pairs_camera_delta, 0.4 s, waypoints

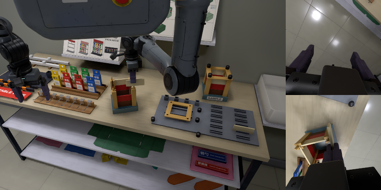R -50 -76 1017, 1 79 61, 13 60 -79, 5. L -441 10 822, 1 79 61, 99 -8 9, 94. Base. Camera 1555, -1 -79 -61

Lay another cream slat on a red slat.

R: position x=-60 y=+2 z=+5 rotation rx=-0.2 ry=-2.9 rz=-1.7 grip=-5 | L: position x=+0 y=-1 z=+0 | base forward=+0 left=+0 turn_left=+0.0
